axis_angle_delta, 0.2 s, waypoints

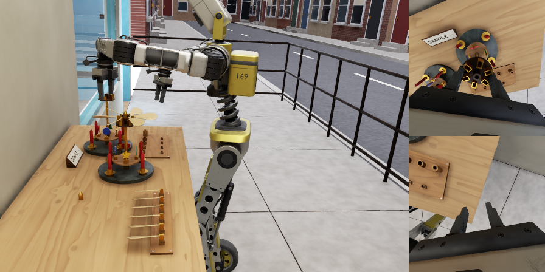R 359 -289 151, 15 14 -98, 69 -73 0, 40. L 500 79 240, 1 0 -100, -29 -96 0, 54. Base. Camera -89 1555 610, 10 -94 -33, -99 -13 5

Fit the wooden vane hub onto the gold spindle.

right position: 0.0 0.0 0.0
left position: 0.0 0.0 -0.4; rotation: -0.75 0.65 -0.07 0.3; gripper: 4.9
base: 0.0 0.0 0.0
